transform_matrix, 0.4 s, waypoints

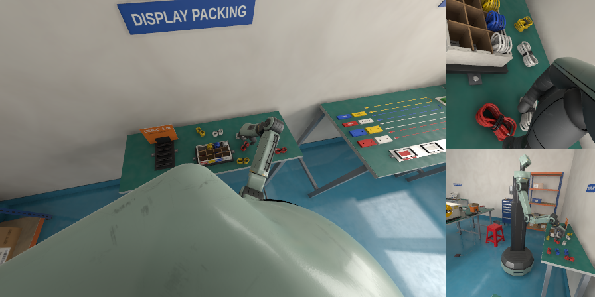R 481 399 840, 17 1 -98, -36 93 -5, 25, tips 20 26 149, 20 87 150, 8 52 89, -14 49 80. Base. Head 56 59. Camera 69 57 1597, 29 43 -85, 83 -56 0
matrix: -0.917 -0.357 0.175 0.481 -0.361 0.933 0.014 0.399 -0.168 -0.050 -0.984 0.840; gripper: 0.025; thumb: 0.020 0.026 0.149; index: 0.020 0.087 0.150; middle: 0.008 0.052 0.089; ring: -0.014 0.049 0.080
base: 0.000 0.000 0.000
head: 0.972 1.024

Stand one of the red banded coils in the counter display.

matrix: -0.928 -0.359 -0.095 0.496 -0.348 0.930 -0.114 0.405 0.130 -0.072 -0.989 0.833; thumb: 0.019 0.025 0.149; index: 0.019 0.087 0.150; middle: 0.008 0.053 0.090
head: 0.971 1.024
